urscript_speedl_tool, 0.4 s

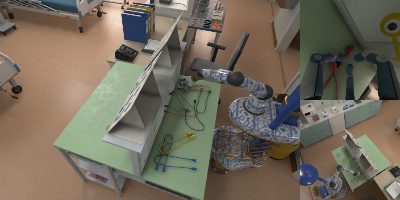R 279 1154 1163, -50 84 23, -3 -28 96, 22, tips 0 -19 133, 17 10 132, -16 9 132. Base. Camera 1185, 0 75 66, 100 0 0

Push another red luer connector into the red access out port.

speedl(in_tool([0.000, -0.001, 0.005, 0.00, 0.00, 0.00]), a=5)
rq_move(216)
set_thumb([0.000, 0.000, 0.000])
set_index([0.000, 0.000, 0.000])
set_middle([0.000, 0.000, 0.000])
set_base([0.000, 0.000, 0.000])
